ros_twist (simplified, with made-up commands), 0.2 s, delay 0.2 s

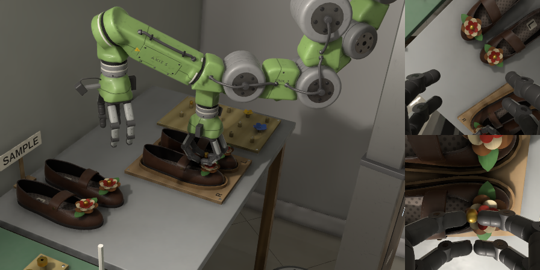R 334 230 70, 0 0 -100, -99 -17 0, 9, tips 18 -13 131, 18 13 131, -18 8 129, -18 -8 129. L 429 479 240, 0 0 -100, 85 -52 0, 77, tips 18 47 147, 18 -47 147, -18 -47 147, -18 47 147. Base. Camera -336 1298 883, 46 -73 -50, -82 -56 6

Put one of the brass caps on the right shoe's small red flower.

right_twist: {linear: {x: -0.002, y: 0.004, z: 0.000}, angular: {x: 0.00, y: 0.00, z: 0.00}}
right_gripper: {position: 0.000}
right_thumb: {thumb_x: 0.000, thumb_y: 0.000, thumb_z: 0.000}
right_index: {index_x: 0.000, index_y: -0.004, index_z: -0.005}
right_middle: {middle_x: 0.000, middle_y: -0.008, middle_z: 0.000}
right_ring: {ring_x: 0.000, ring_y: 0.006, ring_z: -0.004}
left_twist: {linear: {x: 0.000, y: 0.000, z: 0.000}, angular: {x: 0.00, y: 0.00, z: 0.00}}
left_gripper: {position: 0.078}
left_thumb: {thumb_x: 0.000, thumb_y: 0.000, thumb_z: 0.000}
left_index: {index_x: 0.000, index_y: 0.000, index_z: 0.000}
left_middle: {middle_x: 0.000, middle_y: 0.000, middle_z: 0.000}
left_ring: {ring_x: 0.000, ring_y: 0.000, ring_z: 0.000}
cmd_vel: {linear: {x: 0.000, y: 0.000}, angular: {z: 0.00}}
